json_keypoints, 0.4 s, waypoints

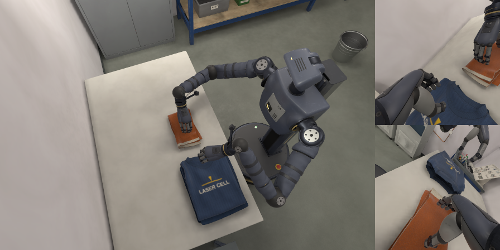R 565 -174 864, 7 0 -100, 2 100 0, 90, tips 15 -6 124, 21 99 126, 4 99 125, -13 100 122, -27 98 105. L 543 96 982, 17 -6 -98, -93 31 -18, 39, tips 15 -20 124, 21 -74 125, 4 -74 125, -13 -74 122, -28 -77 109. Base. Camera 731 415 2113, -12 -42 -90, -94 35 -4
{"right": {"points": [556.8, -173.7, 983.3, 563.8, -228.6, 863.6, 565.7, -119.1, 863.6], "thumb": [14.7, -5.5, 124.4], "index": [21.5, 99.0, 125.7], "middle": [3.8, 99.0, 125.5], "ring": [-13.0, 99.8, 121.8], "little": [-27.3, 98.5, 105.4]}, "left": {"points": [523.0, 103.1, 1099.9, 515.7, 104.8, 976.5, 571.0, 86.2, 987.3], "thumb": [14.6, -19.9, 124.4], "index": [20.8, -74.2, 125.5], "middle": [3.6, -74.3, 125.3], "ring": [-12.6, -74.4, 121.9], "little": [-27.8, -76.9, 109.4]}, "base": [0.0, 0.0, 0.000]}

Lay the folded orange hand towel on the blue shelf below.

{"right": {"points": [562.1, -179.7, 981.7, 569.3, -234.4, 862.0, 571.1, -125.4, 862.0], "thumb": [14.9, -4.7, 124.4], "index": [21.4, 98.9, 125.7], "middle": [3.8, 99.2, 125.4], "ring": [-12.9, 99.5, 121.8], "little": [-27.6, 99.1, 105.1]}, "left": {"points": [522.9, 103.1, 1100.0, 515.5, 104.8, 976.6, 571.0, 86.1, 987.4], "thumb": [14.7, -20.1, 124.4], "index": [20.8, -73.5, 125.4], "middle": [3.6, -74.4, 125.3], "ring": [-12.6, -73.7, 121.9], "little": [-27.8, -76.7, 109.4]}, "base": [0.1, 0.0, 0.000]}
